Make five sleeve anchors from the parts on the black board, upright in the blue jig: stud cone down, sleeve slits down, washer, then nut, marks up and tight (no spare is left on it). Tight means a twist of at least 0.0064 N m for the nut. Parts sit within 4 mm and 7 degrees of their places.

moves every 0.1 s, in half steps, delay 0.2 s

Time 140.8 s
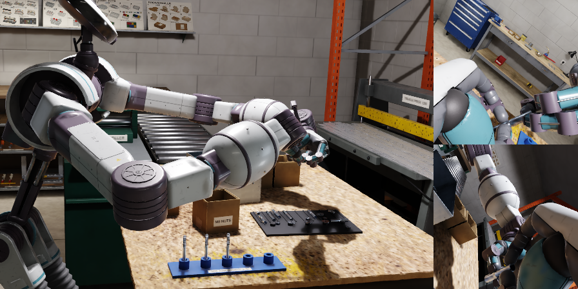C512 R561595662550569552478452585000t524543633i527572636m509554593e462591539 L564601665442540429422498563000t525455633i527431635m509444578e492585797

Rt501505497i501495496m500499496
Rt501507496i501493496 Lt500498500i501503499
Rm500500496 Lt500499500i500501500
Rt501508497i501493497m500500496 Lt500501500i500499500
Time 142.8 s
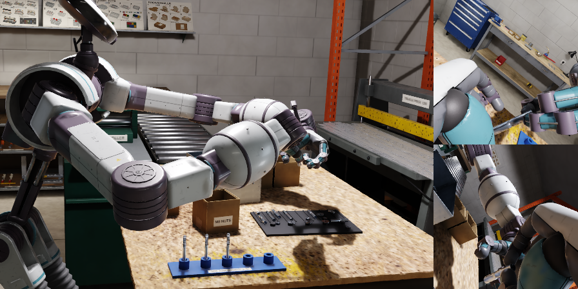C512 R561595662550569552478452585000t524545632i527570635m509556579e462591539 L564601665442540429422498563040t520483647i522400648m509445593e492585797

hold
L503498503
L516490518
R497500497 L529482533503498497500
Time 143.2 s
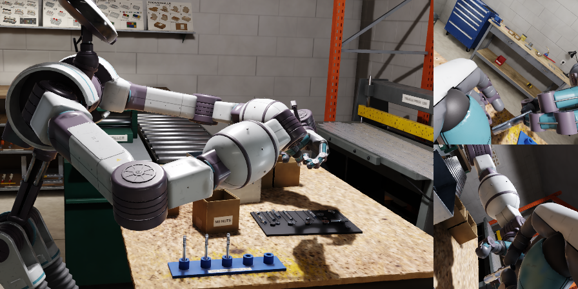C512 R561595662550569552478452585000t524545632i527570635m509556579e462591539 L564601665442540429422498563041t522484647i522400648m509445593e492585797

R486498483499500501500 L530490541514490492500e495456521
R470498462498500504500 L524506535527480488500e490426534
R451502442494504514500 L511522520540472484500e488404536
R439512426489508524500 L500534506547468483500e492386527
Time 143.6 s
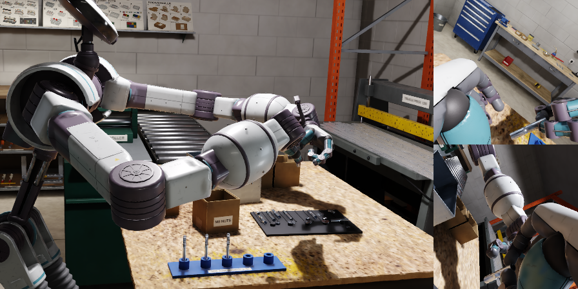C512 R559595659549570552479452585000t524545632i527570635m509556579e459590536 L571600673449549429418496557041t522484647i522400648m509445593e491577801

R433512417486510529500 L496538501547468483500e497366511
R432518416485508531500 L497542500549470485500e503356486
R433516414483508532500 L500542500551470490500e513350452
R433518414482510533500 L501542499553468492500e518358428
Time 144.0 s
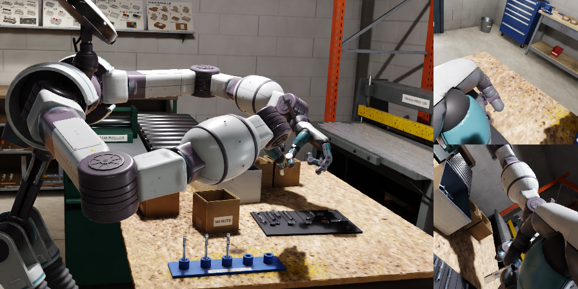C512 R544598642537583542493457590000t524545632i527570635m509556579e444581525 L571609674470575441407490535041t522484647i522400648m509445593e490552803

R431518411483510535500 L503548497554468496500e524382409
R429518410486510535500 L504550499555468498500e529410396
R431518411488510536500 L508550500555468503500
R433518412490510536500 L510550499552468506500
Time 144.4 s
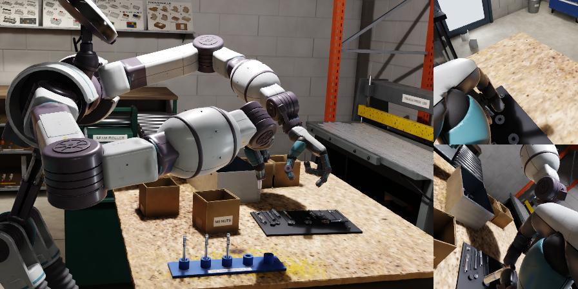C512 R528603623519593530509468594000t524545632i527570635m509556579e429573518 L572620675483593467401485508041t522484647i522400648m509445593e495528786

R433522412492510538500 L508558500544474506500
R432522410493510537500 L506560500534482504500
R431520411493508537500 L503554500521490502500
R431518411493508537500 L499544499e518540481
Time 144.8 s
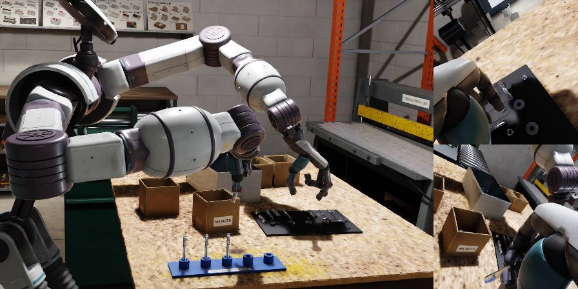C512 R513607604496597524524477595000t524545632i527570635m509556579e414568513 L574631676483598492403482484041t522484647i522400648m509445593e501525766

R433518414493510539500 L499526501e511536500
R440520419494512541500 L499512501e506518500
R454528436496510539500 Le501504499
R473534457498508532500
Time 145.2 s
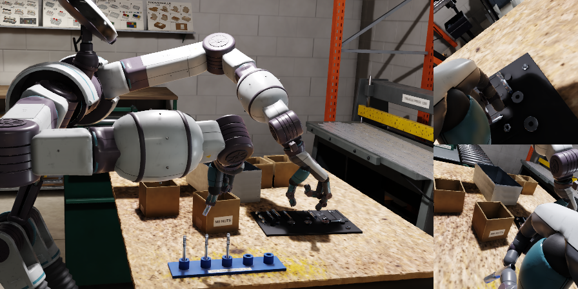C512 R497611586472593522536489593000t524545632i527570635m509556579e402563511 L574638677483598496403482482041t522484647i522400648m509445593e503530764

R489540480498504521500
R497540494
R501522501
hold
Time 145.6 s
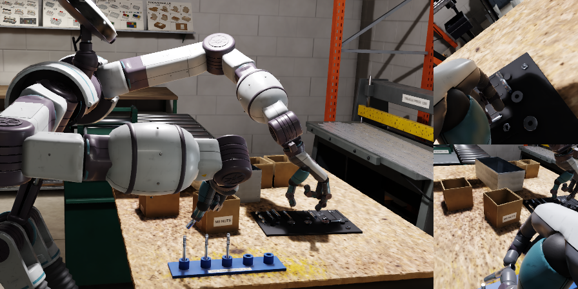C512 R493618580458588522540496591000t524545632i527570635m509556579e402564511 L574638676483598496403483482041t522484647i522400648m509445593e503530764

R500500500
hold
hold
R499504501501502499500
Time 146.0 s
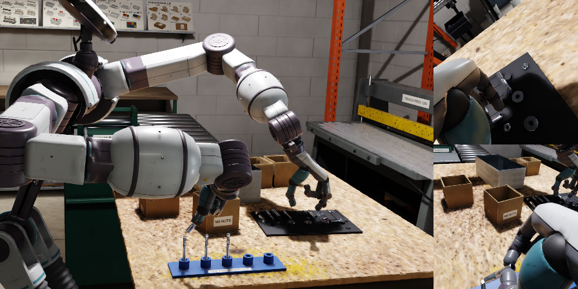C512 R493619580458588522540496592000t524545632i527570635m509556579e402564511 L574637677483598496403483482041t522484647i522400648m509445593e503530764

R494508503
R491508503503502500500
R494508503
R499508501
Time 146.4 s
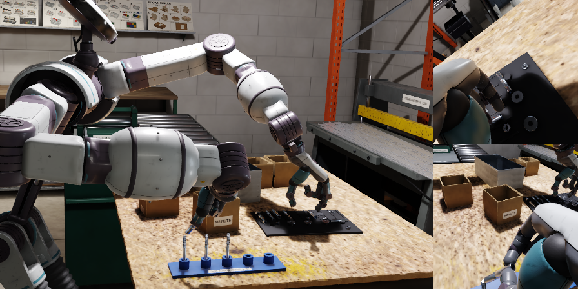C512 R492621580459588523541495591000t524545632i527570635m509556579e401563511 L574638677483598496403483482041t522484647i522400648m509445593e503530764

R499508501
Rt502507498m500500499
R497502500
R496500501
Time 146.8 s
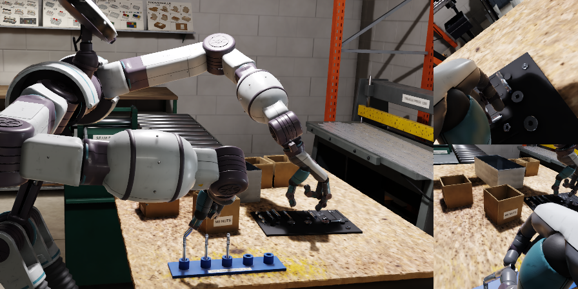C512 R492622581459588524541494591000t524545632i527570635m509556579e401563511 L574638677483598496403483482041t522484647i522400648m509445593e503530764

R496500501
R496500501
R494498503497500494500
R490496504494500481500
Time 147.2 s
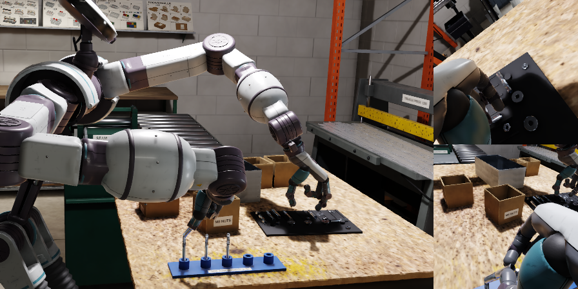C512 R491622581459588524541494591000t524545633i527570635m509556578e400563511 L574638677483598496403483482041t522484647i522400648m509445593e503530764

R486492505491500473500
R483490505490500469500
R483490505490500469500e439474499
R483494505490498469500
